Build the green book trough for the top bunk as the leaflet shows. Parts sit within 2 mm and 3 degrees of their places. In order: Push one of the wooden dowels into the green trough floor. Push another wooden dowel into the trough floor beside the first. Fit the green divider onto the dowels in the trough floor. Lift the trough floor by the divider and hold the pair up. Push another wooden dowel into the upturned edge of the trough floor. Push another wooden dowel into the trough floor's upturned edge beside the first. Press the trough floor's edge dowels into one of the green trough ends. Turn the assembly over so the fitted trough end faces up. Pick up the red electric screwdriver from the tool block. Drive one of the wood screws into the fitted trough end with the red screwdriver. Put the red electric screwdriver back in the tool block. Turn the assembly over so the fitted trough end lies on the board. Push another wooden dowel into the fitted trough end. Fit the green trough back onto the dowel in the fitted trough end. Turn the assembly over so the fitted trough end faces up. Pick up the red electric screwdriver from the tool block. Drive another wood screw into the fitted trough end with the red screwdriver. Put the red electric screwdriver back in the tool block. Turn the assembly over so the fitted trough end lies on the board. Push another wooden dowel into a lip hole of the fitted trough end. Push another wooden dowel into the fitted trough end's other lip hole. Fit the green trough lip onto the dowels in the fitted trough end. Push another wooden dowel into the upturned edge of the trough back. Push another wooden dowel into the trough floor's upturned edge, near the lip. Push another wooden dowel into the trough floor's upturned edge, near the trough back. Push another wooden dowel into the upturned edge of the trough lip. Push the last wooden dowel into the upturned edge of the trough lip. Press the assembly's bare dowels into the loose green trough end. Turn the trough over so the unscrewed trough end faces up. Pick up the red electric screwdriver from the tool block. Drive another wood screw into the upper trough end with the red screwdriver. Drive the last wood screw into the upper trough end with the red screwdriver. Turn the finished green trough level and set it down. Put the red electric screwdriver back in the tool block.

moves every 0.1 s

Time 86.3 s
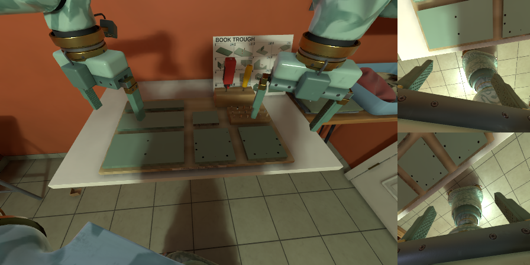C549 R544558310500600500595500468110e599501263 L452557317500600500595500468110e383509295 E519549

hold
R500496499 L500496499
R500488498e499491497 L500488499e500495500
R499480498501500500500e497483496 L500480498e500491501
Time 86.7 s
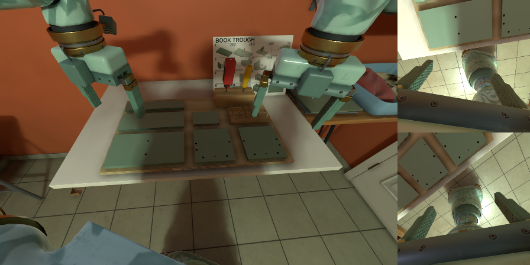C549 R544556310500600500595500468110e599501262 L452556317500600500595500468110e384510295 E519549

R499476499e496479495 L499477498e500486500
R500480499500500500500e496481497 L499480499e500486500
R500487501e497484498 L501487501e500487501
Le500495502
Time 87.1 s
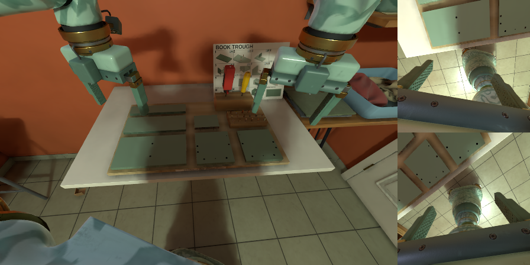C549 R545557314500600500595500468110e598502264 L453557321500600500595500468110e385513299 E519549

R500500501
R501501500
R501499500500500500500
hold
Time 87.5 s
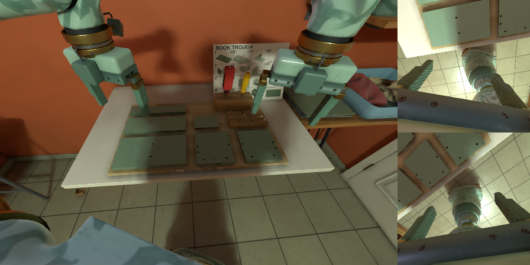C549 R545558314500600500595500468110e598501265 L453558321500600500595500468110e385514300 E519549

hold
B503502505
B507504513
L499500501 B511507523
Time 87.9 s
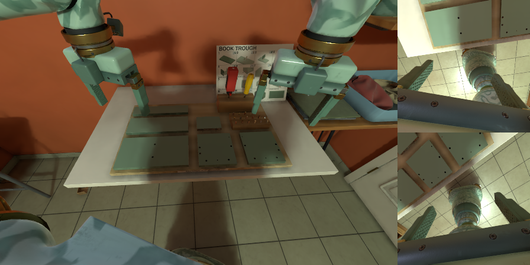C549 R545558314500600500595500468110e598501263 L453557321500600500595500468110e386513300 E519549

B515509531
B519512537
R499499500 B522514543
B524515547
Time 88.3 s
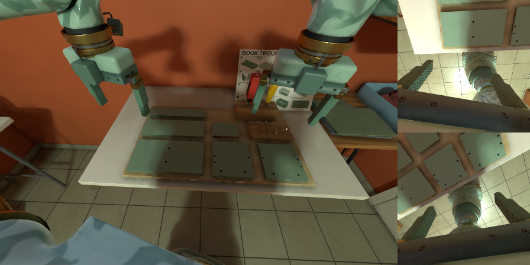C549 R545558314500600500595500468110e599501261 L453557321500600500595500468110e387513300 E519549

B525515550
B525516550
B524516549
B523515546
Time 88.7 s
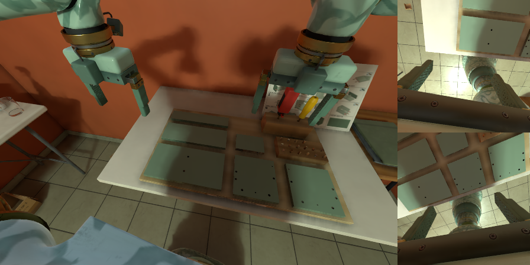C549 R545558314500600499595500468110e599501261 L453558321500600500595500468110e387513300 E519549

B521514542
B519512537
B515509530
B511506521
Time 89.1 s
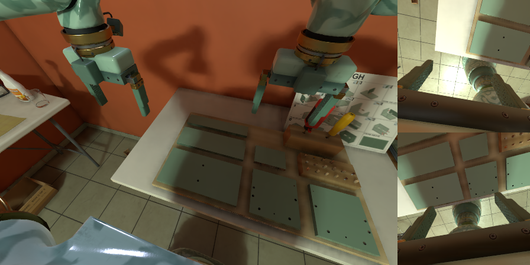C549 R545558314500600499595500468110e599501263 L453558321500600500595500468110e386513299 E519549

B506504512
hold
hold
hold
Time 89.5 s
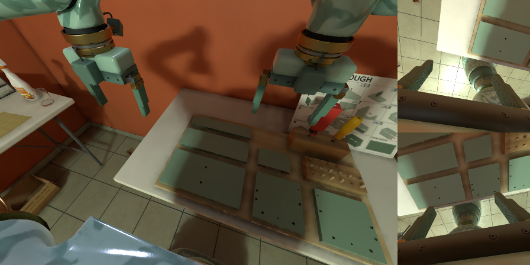C549 R545558314500600500595500468110e598501265 L453557321500600500595500468110e385514300 E519549

hold
hold
hold
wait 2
L500500500
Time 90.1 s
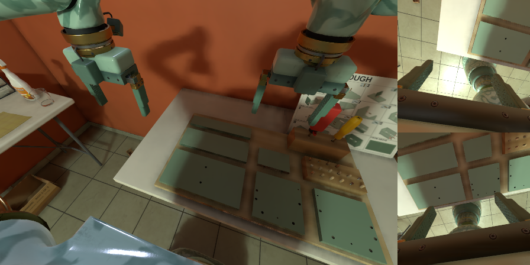C549 R545558314500600500595500468110e598501265 L453557321500600500595500468110e385513300 E519549

L501500501501499499500
L503501503502497498500
L504502506503496498500
L506503509504495497500
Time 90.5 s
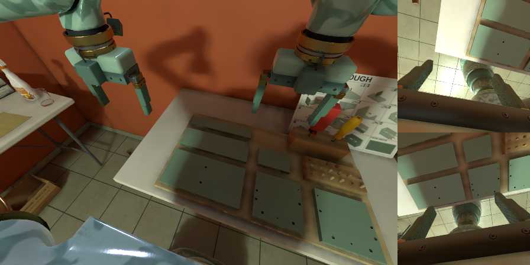C549 R545558314500600500595500468110e598501265 L454558322502600502596499471110e385514300 E519549

L508503512505494495500e500501500
L509503514506493494500e499500499
L511503517507492493500e497502499
L512503520509492491500e498504499
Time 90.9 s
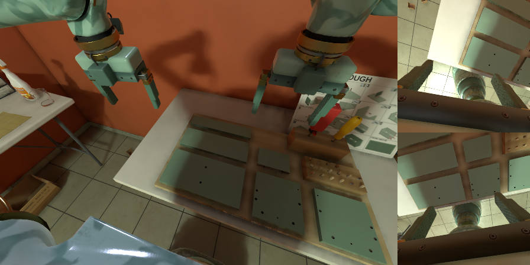C549 R545558314500600500595500468110e598501265 L458560328509599511598493481110e385515300 E519549

L514503524510491490500e498505500
L515501526512491489500e498505500
L517499528513492487500e498505500
L518496530514493486500e497507500
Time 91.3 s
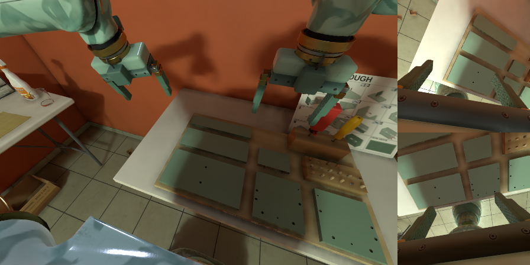C549 R545558314500600500595500468110e598501264 L464561338520594526598482490110e384516300 E519549

L519493532515494485500e497507500
L520490532517496483500e497505498
L521485531518498482500e497505498
L522481528519501482500e497507499
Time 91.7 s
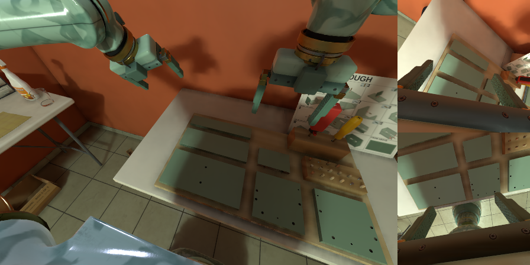C549 R545558314500600500595500468110e598501265 L473557353540577550591459490110e384518300 E519549

L523478525519503482500e497509500
L524476519520506482500e497508499
L524474512520510483500e496508498
L525474503520513484500e496507498
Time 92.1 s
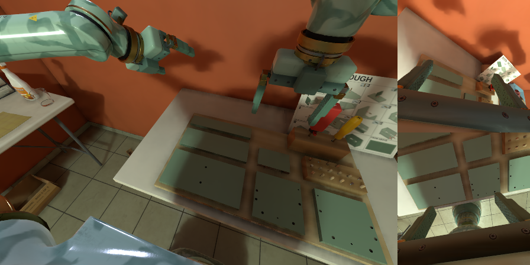C549 R545558314500600500595500468110e598501265 L484547362561548563576444469110e383521300 E519549

L525475495520516486500e497508499
L525477486520520488500e497508499
L524482478519522491500e497507499
L522487470519524494500e499506500
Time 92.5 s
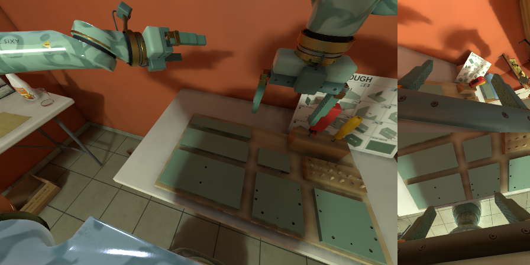C549 R545558314500600500595500468110e598501265 L493539358581521555556444439110e382524300 E519549

L520493464519526498500
L517500461520527502500
L513508459520528505500e501503503
L509516459520528508500e503505505
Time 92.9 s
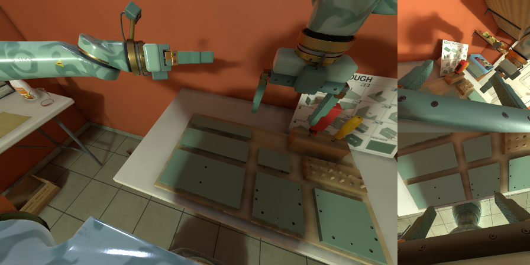C549 R545558314500600500595500468110e598501265 L501537343596509525526465410110e382525301 E519549

L504524462520527512500e503503505
L499530466520525515500e504500505
L494536471520524517500e505500506
L489541477519523519500e505501507
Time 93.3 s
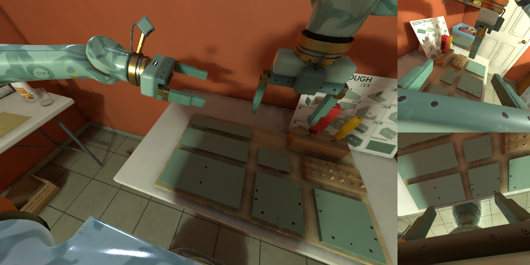C549 R545558314500600500595500468110e598501265 L501551326595528488488499401110e384527303 E519549

L483544484517521520500e506500507
L478545491516518522500e505500506
Re500500500 L474545497515516523500e505501505
Re500500500 L471542503514514523500e505502505
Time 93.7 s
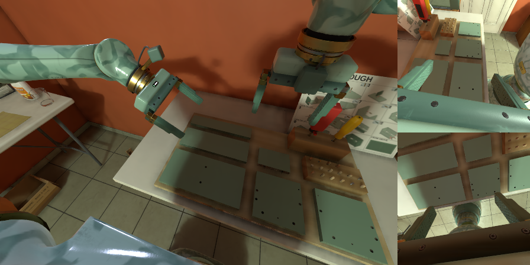C549 R545558314500600500595500468110e598501264 L492569322576560474459513410110e386527305 E519549

L469538507513511523500e506500504
L467535511512509523500e505500504
L467530514511507523500e506500504
L468525517510505521500e506502505
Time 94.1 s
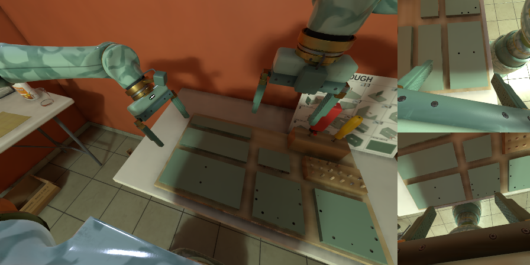C549 R545558314500600500595500468110e598501264 L478585326548585478442512419110e388528306 E519549

L469520518510504520500e504502504
L470517517509502518500e505502504
L473513517508501517500e503502503
L476510516508500515500e505500504
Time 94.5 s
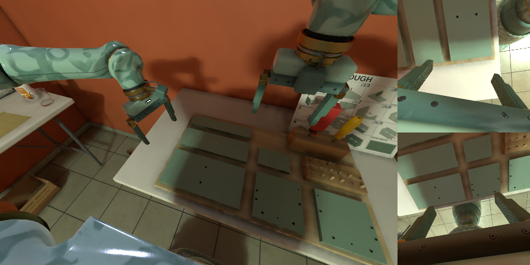C549 R545558314500600500595500468110e598501264 L465593334523597488437505423110e389529308 E519549

L479507514507500513500e504499503
L481504512506500511500e503499502
L484503510505499510500e502502502
L487502508504499508500
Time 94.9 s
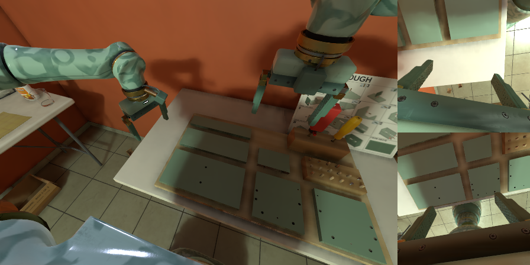C549 R545558314500600500595500468110e598501265 L457595339506600497436501423110e390529309 E519549

L491501507503499506500
L494500505
L497500502501500502500
hold
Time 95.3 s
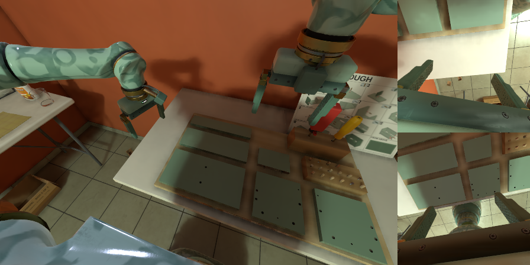C549 R545558314500600500595500468110e598501265 L454595342500600500437500422110e390529309 E519549

hold
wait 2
L500499499
L500499498
hold
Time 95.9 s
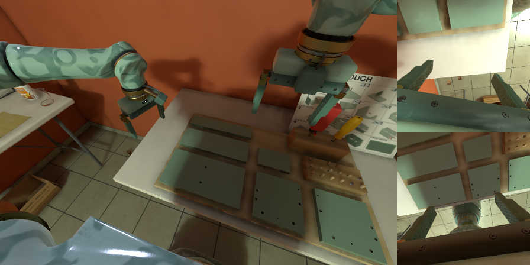C549 R545558314500600500595500468110e598501265 L454595341500600500437500422110e391529309 E519549

hold
R516503493500507500490
R532507487500515500500
R539509484500518500500
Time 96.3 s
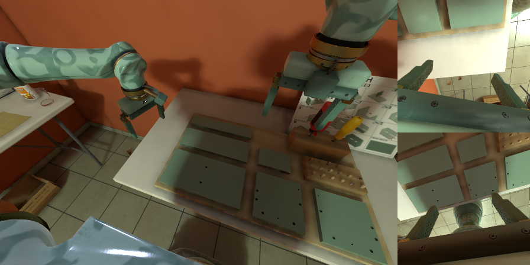C549 R552559311500600500591500459100e604502260 L454595341500600500437500422110e391529309 E519549

R539510484500518500500
R538510485500518500500
R538509485500518500500
R538509485500518500500
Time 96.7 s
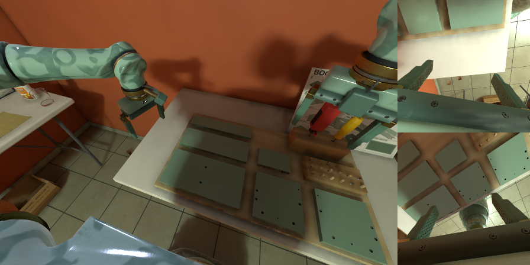C549 R568564305499600500577501436100e615506249 L454595341500600500437500422110e390529309 E519549

R538509485500518499500
R538510485499518499500
R538510485500518500500
R538509485500518500500
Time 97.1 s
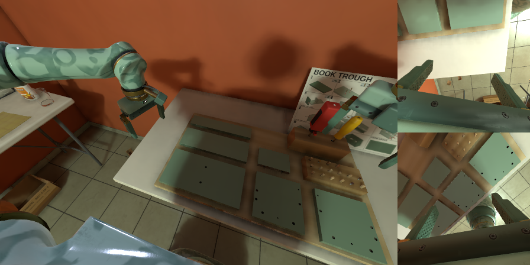C549 R585568298499600500557500418100e624511237 L454595341500600500437500422110e390529309 E519549

R538509484500518500500
R538509485500518500500
R538509485500518499500
R539509485500518499500
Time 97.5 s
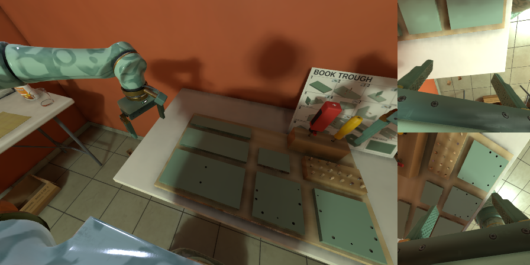C549 R601572292499600500532501405100e629517225 L454595341500600500437500422110e390529309 E519549

R538510485499518500500
R538510485499518500500
R538509486500518499500
R538509485500518499500
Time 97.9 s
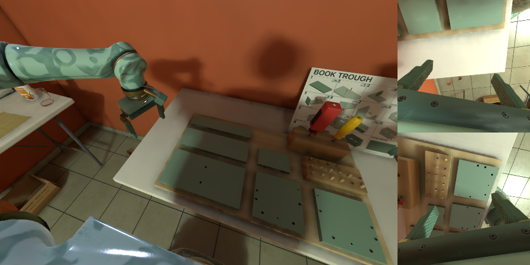C549 R618577285500600500506500400100e631523214 L454595341500600500437500422110e390529309 E519549

R537509486500517500500
R529508489500513500500
R520505492500509499500
R510502496500505499500
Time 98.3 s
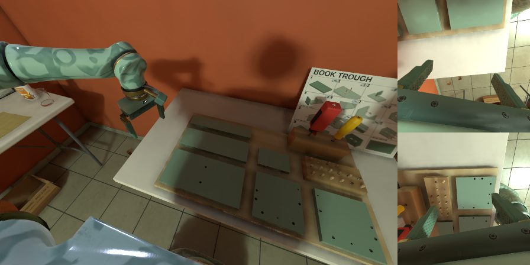C549 R630580281500600500486500401100e632527208 L454595341500600500437500422110e390529309 E519549

hold
hold
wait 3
R499499499
hold
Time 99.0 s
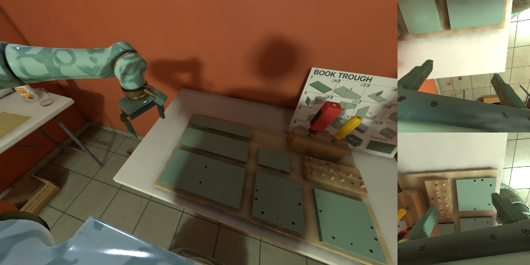C549 R631580280500600500484500401100e632527208 L454595341500600500437500422110e390529309 E519549

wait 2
E492501
E470502
E443504
E428505
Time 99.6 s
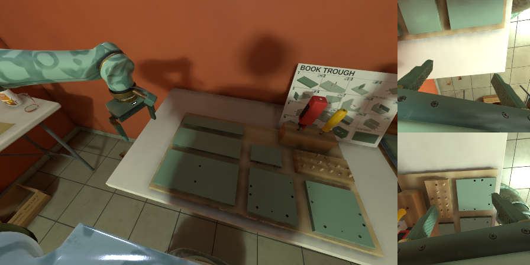C549 R628580289500600500491500400100e633527216 L447595338500600500442500419110e386529302 E515549

E435505
hold
hold
hold
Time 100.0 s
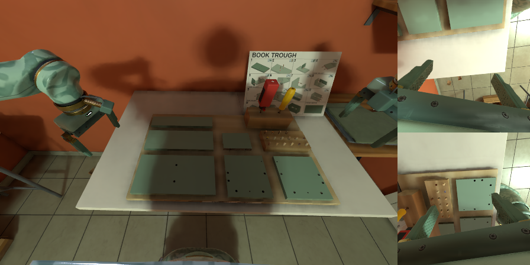C550 R609580320500600500516500401100e633526252 L422595322500600500465500407110e371528272 E501550

hold
hold
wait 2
B501500500
B504499499
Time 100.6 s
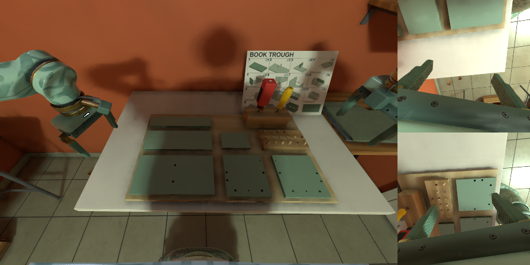C550 R608579321500600500517500401100e632526253 L421595322500600500465500406110e371528271 E500550

B508498498
B508497498
hold
hold
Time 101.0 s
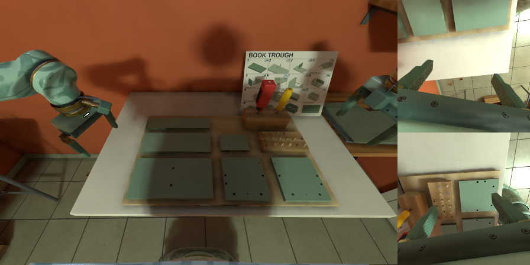C550 R608580320500600500517500401100e632526252 L421595322500600500465500406110e371528270 E500550

hold
hold
L500500501
hold
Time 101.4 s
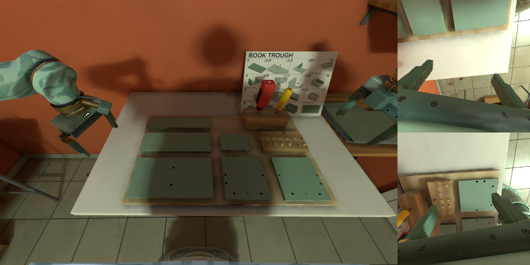C550 R608580321500600500517500401100e632526252 L421595322500600500465500406110e371528271 E500550

hold
hold
hold
R498502501500500500460
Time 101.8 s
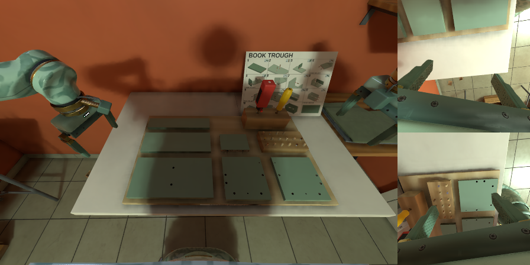C550 R608580321500600500517500401100e632526252 L421595322500600500465500406110e371528271 E500550

R485513506500499500460
R470525512500498500460
R463531516500497500460
R462532517500497500465
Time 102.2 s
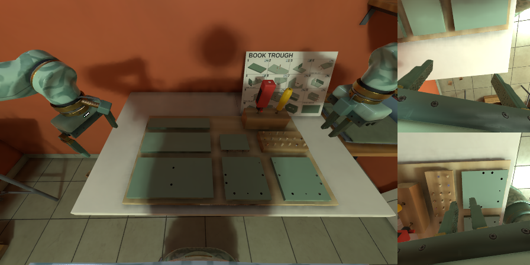C550 R596590326501600499520499402017e630526260 L421595322500600500465500406110e371528271 E500550

R462532516
R462531515501498501500
R462531515501498501500
R462532516501498501500
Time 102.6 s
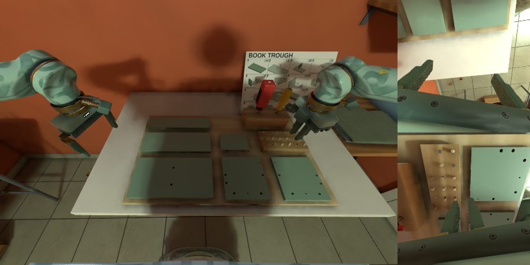C550 R580604333500600499523499403017e622529275 L421595322500600500465500406110e371528271 E500550

R463534516501498501500
R466533515501497500500
R477527510
R489519505
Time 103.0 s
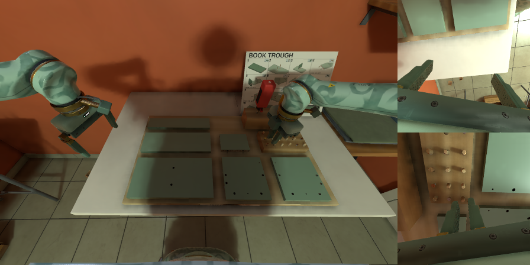C550 R569617338501600500525499403017e613536286 L421595322500600500465500406110e371528271 E500550

R498509501
R500502500
hold
hold
R500507500500499501500
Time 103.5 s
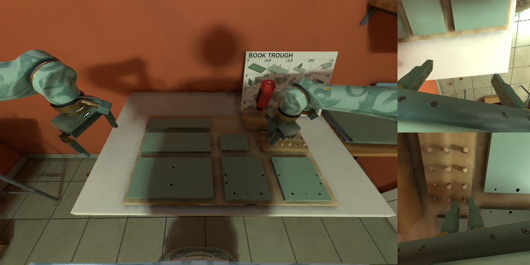C550 R568618338500600500525500403017e612537287 L421595322500600500465500406110e371528271 E500550

R500513501
R500515501
R500513500
R500508499
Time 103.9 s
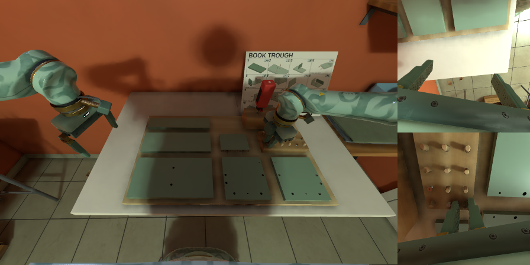C550 R568624338499600500526500404017e611540287 L421595322500600500465500406110e371528271 E500550

hold
hold
R500499500500500500483
hold
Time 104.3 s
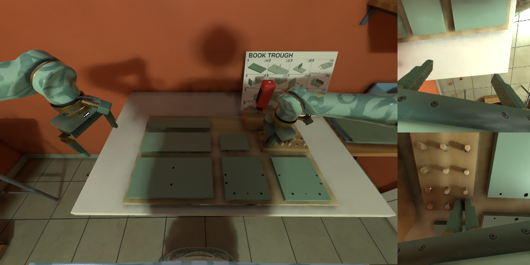C550 R568625338499600500526500404006e611541288 L421595322500600500465500406110e371528271 E500550

hold
hold
R500497500
R500488499
